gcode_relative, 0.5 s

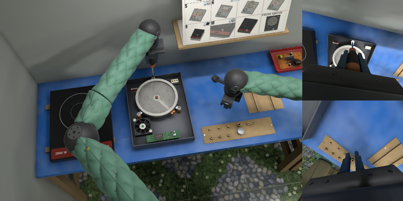R 656 -122 117, 0 0 -100, 74 -67 0, 14. L 923 148 205, 0 0 -100, -14 -99 0, 29. Base. Camera 105 317 1415, 46 -8 -89, -26 -96 -5

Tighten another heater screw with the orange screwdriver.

T2 G91 G1 X0.4 Y-0.2 Z-4.3 A0.1 B0.1 C42.8 S0.0
